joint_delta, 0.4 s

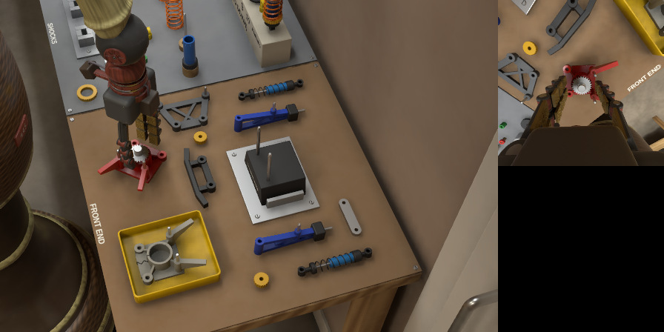R joints 2 10 46 108 0 16 15, 434 -14 54, 0 0 -100, -29 -96 0, 56. Torso joints 341. Camera 738 -822 1191, -7 57 -82, 99 15 2

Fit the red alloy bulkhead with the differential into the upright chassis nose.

R502519512489515478483481
